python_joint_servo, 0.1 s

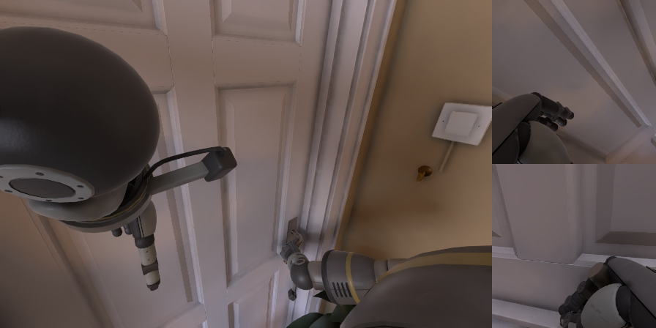R joints 13 61 -47 89 -18 -51 52, 475 -506 809, 11 -72 -69, 99 8 8, 0, tips 12 33 104, 18 40 105, 3 41 105, -10 42 102, -24 56 92. L joints 132 15 -93 128 89 -88 113, 360 -53 1242, 0 0 -100, -100 0 0, 81, tips 13 10 103, 18 -89 104, 3 -90 105, -11 -90 102, -24 -88 86. Torso joints 305. Camera 139 -51 1440, 74 -52 -42, -57 -82 0
right.servo_j([0.226, 1.065, -0.816, 1.553, -0.318, -0.893, 0.903])
right.gripper.move(0.000)
right.move_thumb(0.012, 0.033, 0.104)
right.move_index(0.018, 0.040, 0.105)
right.move_middle(0.003, 0.041, 0.105)
right.move_ring(-0.010, 0.042, 0.102)
right.move_little(-0.024, 0.056, 0.092)
left.servo_j([2.298, 0.263, -1.616, 2.236, 1.557, -1.527, 1.973])
left.gripper.move(0.081)
left.move_thumb(0.013, 0.010, 0.103)
left.move_index(0.018, -0.089, 0.104)
left.move_middle(0.003, -0.090, 0.105)
left.move_ring(-0.011, -0.090, 0.102)
left.move_little(-0.024, -0.088, 0.086)
torso.move(0.305)

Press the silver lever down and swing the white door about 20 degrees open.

right.servo_j([0.279, 1.029, -0.825, 1.464, -0.326, -0.822, 0.855])
right.move_thumb(0.012, 0.036, 0.103)
right.move_middle(0.003, 0.040, 0.104)
right.move_ring(-0.010, 0.043, 0.102)
right.move_little(-0.023, 0.056, 0.092)
left.servo_j([2.296, 0.261, -1.618, 2.230, 1.556, -1.527, 1.969])
